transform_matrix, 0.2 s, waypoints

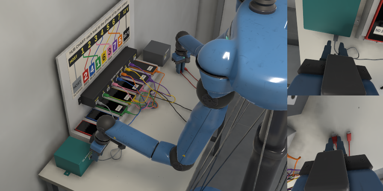R 465 -579 793, 0 -1 -100, -59 -81 1, 15. L 532 218 856, 26 0 -97, 1 -100 0, 27. Base. Camera -88 1055 2106, 32 -68 -66, -90 -44 1
right matrix: 0.807 -0.590 -0.001 0.465 -0.590 -0.807 -0.006 -0.579 0.003 0.006 -1.000 0.793; gripper: 0.015
left matrix: 0.966 0.007 0.258 0.532 0.006 -1.000 0.004 0.218 0.258 -0.002 -0.966 0.856; gripper: 0.027
base: 0.000 0.000 0.000

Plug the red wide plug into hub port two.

right gripper: 0.000
left matrix: 0.967 0.006 0.256 0.524 0.005 -1.000 0.003 0.218 0.256 -0.001 -0.967 0.863
